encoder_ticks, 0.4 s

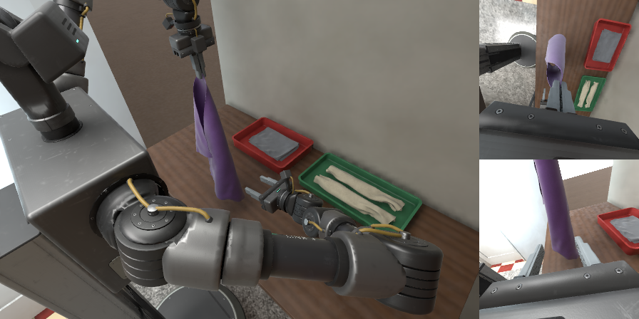R joints 75 48 -121 110 9 23 -123, 431 -93 1103, -1 97 -26, 100 1 0, 60. L joints 146 17 -112 109 -69 46 85, 439 128 1432, 6 1 -100, 100 -8 6, 2. Torso joints 936. Base. Camera 54 -508 1755, 45 58 -68, 73 -67 -9
2901,2599,670,3299,2149,2314,643,60,3710,2242,776,3284,1258,2571,3020,2,936,0,0,2048

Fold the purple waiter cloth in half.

2901,2599,670,3299,2149,2314,643,60,3710,2242,776,3283,1258,2572,3021,0,936,0,0,2048
